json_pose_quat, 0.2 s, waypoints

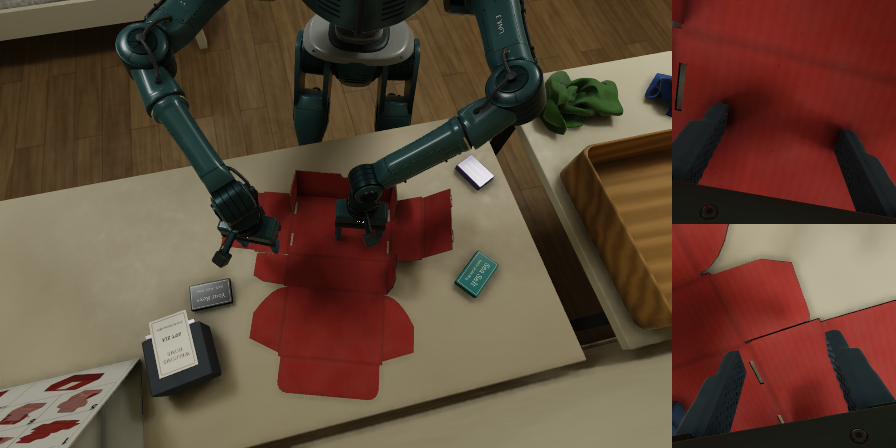R 559 -178 79, 1 6 -100, -14 -99 -6, 60. L 497 37 16, 16 0 -99, 0 -100 0, 80. Base. Camera 832 0 896, -38 -2 -92, -8 100 1
{"right": {"position": [0.559, -0.178, 0.079], "rotation": [0.031, -0.997, 0.069, -0.005], "gripper": 0.060}, "left": {"position": [0.497, 0.037, 0.016], "rotation": [0.000, -0.997, -0.002, -0.081], "gripper": 0.080}, "base": [0.000, 0.000, 0.000]}

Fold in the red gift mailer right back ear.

{"right": {"position": [0.583, -0.179, 0.037], "rotation": [0.032, -0.999, -0.005, -0.002]}, "left": {"position": [0.496, 0.038, 0.004], "rotation": [-0.001, -0.997, -0.001, -0.078]}}
